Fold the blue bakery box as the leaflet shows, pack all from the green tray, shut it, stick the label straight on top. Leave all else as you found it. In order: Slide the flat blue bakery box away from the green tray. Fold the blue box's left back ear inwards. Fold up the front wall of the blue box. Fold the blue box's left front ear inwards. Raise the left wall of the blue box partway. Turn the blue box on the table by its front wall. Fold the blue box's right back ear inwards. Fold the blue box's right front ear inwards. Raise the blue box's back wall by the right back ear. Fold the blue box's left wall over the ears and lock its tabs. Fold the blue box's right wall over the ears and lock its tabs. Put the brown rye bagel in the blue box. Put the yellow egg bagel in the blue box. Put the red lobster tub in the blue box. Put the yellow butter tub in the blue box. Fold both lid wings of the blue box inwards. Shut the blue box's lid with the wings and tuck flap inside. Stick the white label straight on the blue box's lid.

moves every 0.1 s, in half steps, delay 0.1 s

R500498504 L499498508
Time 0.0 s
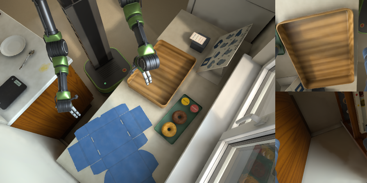C568 R375805342500600500561500421126t500425646i512574647m488574647e373725410 L496746376500600500439500579126t500575645i512426647m488426647e481660440

E491496
E467487
E435474
L498496508 E402461
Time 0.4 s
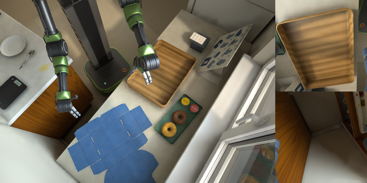C568 R375805342500600500561500421126t500425646i512574647m488574647e373725410 L497746377500600501439499579126t500575645i512426647m488426647e481661440

E379451
E368447
E373449
E392456
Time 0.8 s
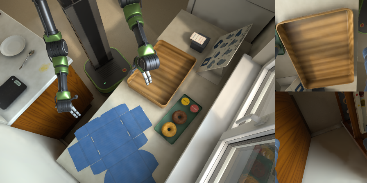C568 R375805342500600500561500421126t500425646i512574647m488574647e373725410 L496746376500600501439499579126t500575645i512426647m488426647e481661440

E424469
hold
hold
hold
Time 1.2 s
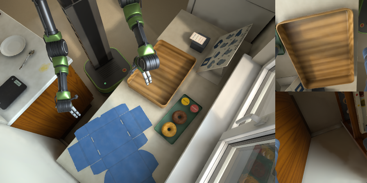C568 R375805342500600500561500421126t500425646i512574647m488574647e373725410 L496746376500600501439499579126t500575645i512426647m488426647e481661440

hold
R500496503
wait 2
R500492497490504502500
R498486490483506504500
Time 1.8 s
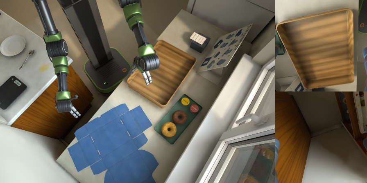C568 R375805342500600500561500421126t500425646i512574647m488574647e373725410 L496746376500600501439499579126t500575645i512426647m488426647e481661440

R499482486478508504500
R499480480473512506500
R498476472474520509500
R498470463472528513500
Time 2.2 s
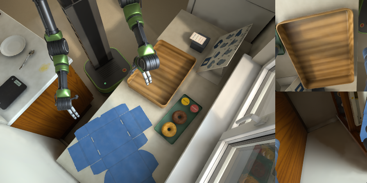C568 R375803339498599490558493419126t500425646i512574647m488574647e372727414 L496746376500600501439499579126t500575645i512426647m488426647e481661440

R498466458474534514500
R499464456475538516500
R499462456475540516500
R499460459477540514500
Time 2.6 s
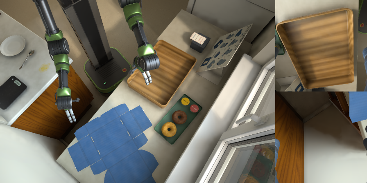C568 R374798332487596476544484411126t500425646i512574647m488574647e373727414 L496746377500600501439499579126t500575645i512426647m488426647e481661440

R498458463475538513500
R497454465475538513500
R497454468477538511500
R498454469475538510500
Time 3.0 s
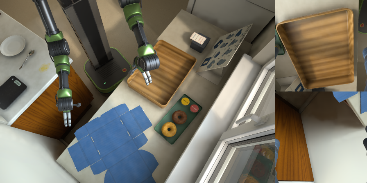C568 R373792325473591468525474407126t500425646i512574647m488574647e375725411 L496746376500600501439499579126t500575645i512426647m488426647e481661440

R500454473475538510500
R500452476472538510500
R500452479474538509500
R500452482472540507500
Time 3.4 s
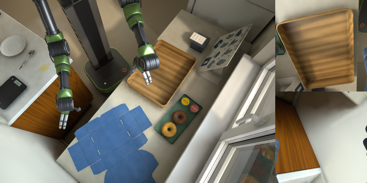C568 R373784319460584463506462408126t500425646i512574647m488574647e377723408 L496746376500600501439499579126t500575645i512426647m488426647e481661440

R501452484472540507500
R501452487473540506500
R502452491473540506500
R504452493475540504500
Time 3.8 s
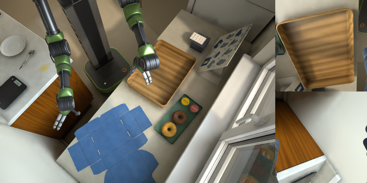C568 R372777316448576461488448416126t500425646i512574647m488574647e378722407 L496746376500600501439499579126t500575645i512426647m488426647e481661440

R505452497475540504500
R505454497475540504500
R507454501475540501500
R509454502475540501500
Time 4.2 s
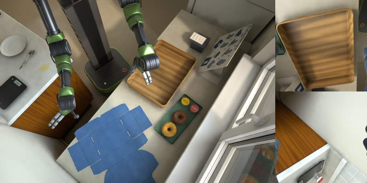C568 R373769314438569464471436429126t500425646i512574647m488574647e380721406 L496746376500600501439499579126t500575645i512426647m488426647e481661440

R509456505476540500500
R512458508476542500500
R513458509477542498500
R515460511477542498500
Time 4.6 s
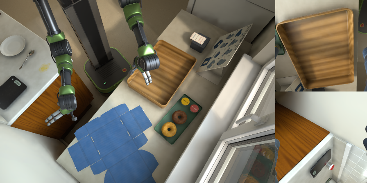C568 R374762315430564470457427447126t500425646i512574647m488574647e381720405 L496746376500600501439499579126t500575645i512426647m488426647e481661440

R515462513479542497500
R516462515479542497500
R521462516477542496500
R521466516478540494500
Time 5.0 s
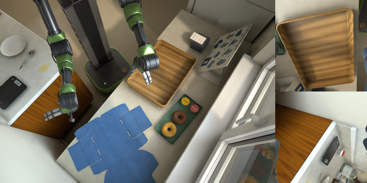C568 R376756316424562480445423468126t500425646i512574647m488574647e383719404 L496746376500600501439499579126t500575645i512426647m488426647e481661440

R516476515486528495500
R508486509491516498500
hold
hold
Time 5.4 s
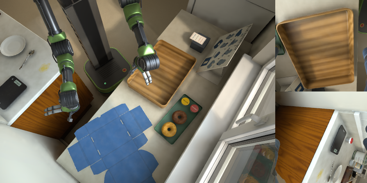C568 R379752318423562488439422486126t500425646i512574647m488574647e384718404 L496746376500600501439499579126t500575645i512426647m488426647e481661440

hold
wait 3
R500494506
R499494507
hold
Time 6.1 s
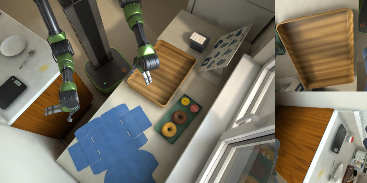C568 R379752318423562488439422487126t500425646i512574647m488574647e384718404 L496746376500600501439499579126t500575645i512426647m488426647e481661440

hold
hold
hold
E513503
E538510
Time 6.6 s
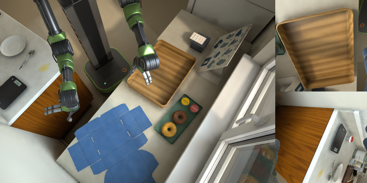C568 R379751319423562488439422487126t500425646i512574647m488574647e384718404 L496746376500600501439499579126t500575645i512426647m488426647e481661440

E571519
E602527
E625533
E636535
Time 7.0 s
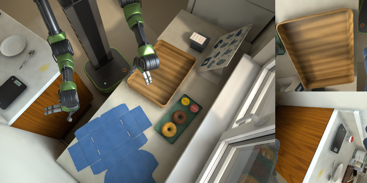C568 R379751319423562488439422487126t500425646i512574647m488574647e384718404 L496746376500600501439499579126t500575645i512426647m488426647e481661440

E633534
R501498504 E615530
E586522
E550513
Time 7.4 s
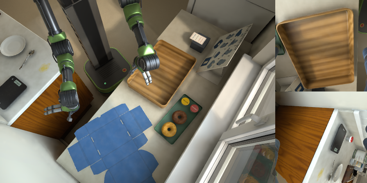C568 R379751319423562488439422487126t500425646i512574647m488574647e384718404 L496746376500600501439499579126t500575645i512426647m488426647e481661440

hold
hold
hold
hold
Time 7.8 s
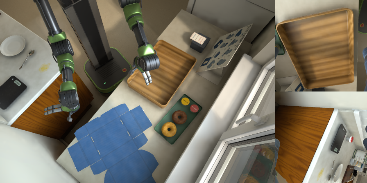C568 R379751319423562488439422487126t500425646i512574647m488574647e384718404 L496746376500600501439499579126t500575645i512426647m488426647e481661440

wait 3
L499502506496502499500
L499512496492504499500
L497528483485508496500
L495546469477512494500e486572514
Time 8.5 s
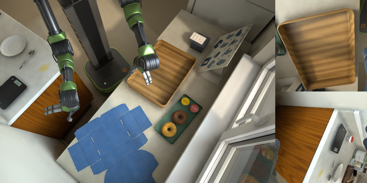C568 R379751319423562488439422487126t500425646i512574647m488574647e384718404 L497746376500600499440501580126t500575645i512426647m488426647e481661440

L493558456469516491500e481586519
L490568450461520488500e476610524
L486572445456524485500e470616534
L482570447452528484500e466618545
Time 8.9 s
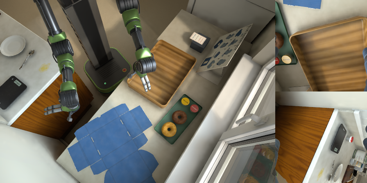C568 R379752319423562488439422487126t500425646i512574647m488574647e384719404 L496756368504599484447516583126t500575645i512426647m488426647e478674443

L477566452448532482500
L474554459449534480500
L471544467449534478500
L469530477453532478500
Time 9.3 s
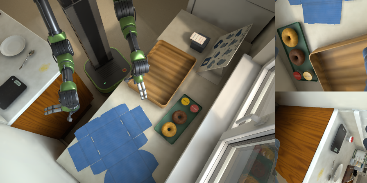C568 R379751319423562488439422487126t500425646i512574647m488574647e384719404 L493767358508590457464543583126t500575645i512426647m488426647e473695451

L468518487457530479500
L472508496462526482500
L473502502468522485500
L481500505478516488500
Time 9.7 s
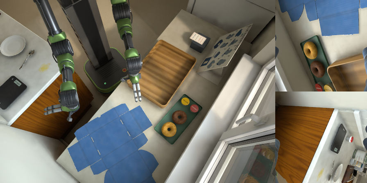C568 R379751319423562488439422487126t500425646i512574647m488574647e384718404 L488771354508575435484566574126t500575645i512426647m488426647e467711462

L487498506485510492500
hold
hold
hold
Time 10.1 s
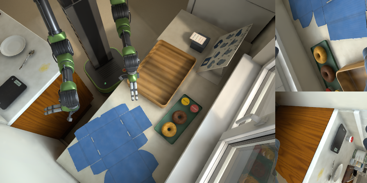C568 R379751319423562488439422487126t500425646i512574647m488574647e384718404 L485771354507568427493574567126t500575645i512426647m488426647e464717468

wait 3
L499496506
L501496506
L501496506
hold
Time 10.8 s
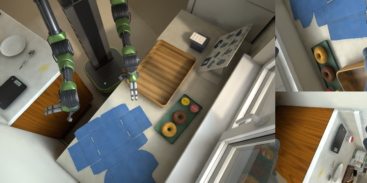C568 R379751319423562488439422487126t500425646i512574647m488574647e384718404 L485771354507567426494574567126t500575645i512426647m488426647e464717469

hold
R508502501500484500500t500503500i500497500m500497500 Lt500497500i500504500m500504500
R515506496500468498500t500504501i500497501m500497501 Lt500496501i500503501m500503501
R520512491503456496500t500516505i500488504m500488504 Lt500484505i500512504m500512504
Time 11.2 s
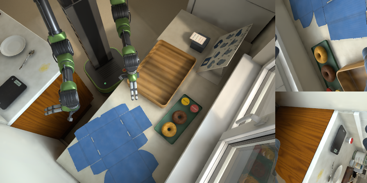C568 R380752318423562485440422484126t500427646i512572647m488572647e384719405 L485771354507567427494574567126t500574646i512428647m488428647e464717469

R523516485503452496500t500506500i500494500m500494500 Lt500494500i500506500m500506500
R525518482502450498500t500508500i500494500m500494500 Lt500492500i500505500m500505500
R528520478502450498500t500504500i500498500m500498500 L499498504t500495501i500504501m500504501
R528520478502450498500t500497498i500502498m500502498 Lt500503498i500498498m500498498
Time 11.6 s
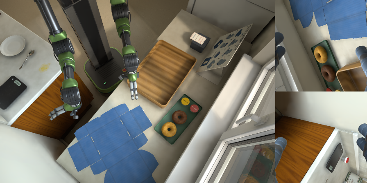C568 R383755315431564466445423468110t500437647i512564648m488564648e383722408 L485771354507567427494574567111t500564647i512436648m488436648e464717469

R526520478503450496500t500504498i500494498m500494498 Lt500496498i500507498m500507498
R526518478501450496500t500506498i500493498m500493498 Lt500495497i500506498m500506498
R524518477501450496500t500509499i500490499m500490499 Lt500492499i500509499m500509499
R524520479501450496500t500511500i500488500m500488500 Lt500489500i500511500m500511500
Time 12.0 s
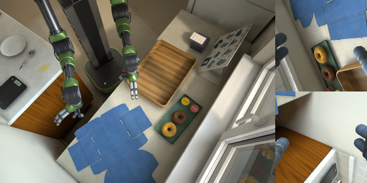C568 R388758310444566449455425452099t500442646i512558647m488558647e383723411 L485771354507567427494574567100t500559646i512442647m488442647e464718469

R524520477503450496500t500505501i500495501m500495501 Lt500494501i500505501m500505501
R524518477502450498500t500517500i500486501m500486501 Lt500482500i500513501m500513501
R524518477502450498500t500505500i500494500m500494500 Lt500496500i500505500m500505500
R524520477502450498500t500509499i500490499m500490499 Lt500490499i500510499m500510499
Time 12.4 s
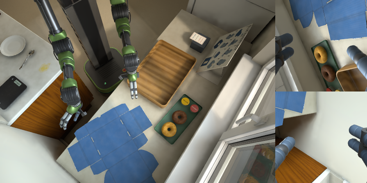C568 R393762306462567436469426440076t500454646i512547647m488547647e381725412 L485771354507567427494574567076t500546646i512452648m488452648e464718469

R524520477503450496500t500505499i500496499m500496499 Lt500495499i500510499m500510499
R524518477503450496500t500517497i500488499m500488499 Lt500490500i500511500m500511500
R524518476501450496500t500505500i500494500m500494500 Lt500492499i500506500m500506500
R524518476501450496500t500505500i500489500m500489500 Lt500497500
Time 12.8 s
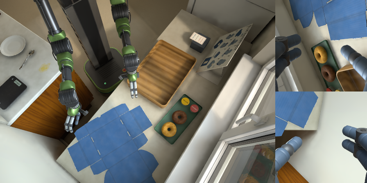C568 R397766301483569429487427433055t500465645i512538646m488538646e380725412 L485771354507567427494574567057t500538646i512463647m488463647e464718469

R522518475501450496500t500503501 Lt500492500i500508500m500508500
R524518476502450498500i500490500m500490500 Lt500496500i500504500m500504500
R522518477502452498500t500505500i500495500m500495500 Lt500485497i500512498m500512498
R517512484502466498500t500505500i500495500m500495500 Lt500495500i500505500m500505500
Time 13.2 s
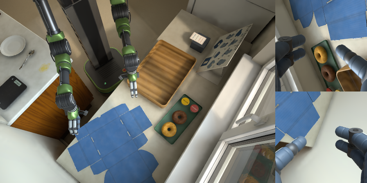C568 R401769296504569428505428431042t500469645i512528646m488528646e378723409 L485771354507567427494574567045t500531645i512469647m488469647e464718469

Rt500505500 Lt500496501i500505500m500505500
Rt500509498i500493499m500493499 Lt500495500i500505500m500505500
Rt500502500i500499500m500499500 Lt500482494i500515496m500515496
R499498504t500509498i500493499m500493499 Lt500501500i500501500m500501500
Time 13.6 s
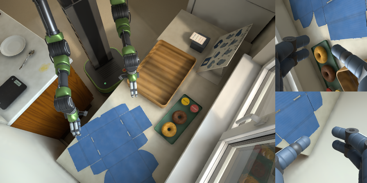C568 R403771295513570430512429431030t500476645i512523646m488523646e378721406 L485771354507567427494574567030t500523645i512476646m488476646e464718469

Rt500497501i500502501m500502501
B503500499
B512501496
Ri500502500m500502500 B524502492
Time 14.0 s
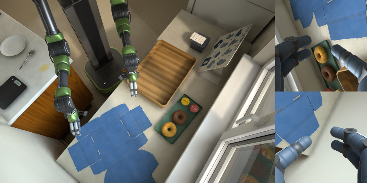C568 R403771294513570430512428431031t500476645i512523647m488523647e378721406 L485770354507567426494574567031t500525645i512477646m488477646e465718468

B533502488
B538502487
B538502487
B532502489
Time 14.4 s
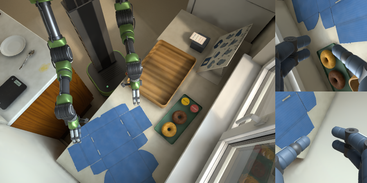C568 R406771282510570429510429431033t500474645i512524647m488524647e383721396 L489771339504568426496574567032t500525645i512476646m488476646e472717456

B522502492
hold
hold
hold
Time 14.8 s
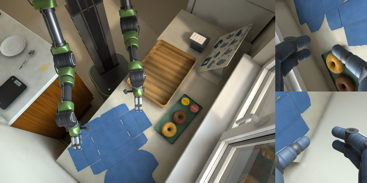C568 R407771276509570429509429430033t500474645i512524647m488524647e387722390 L492771331503568427497573568032t500525645i512476646m488476646e477718448

hold
hold
hold
hold
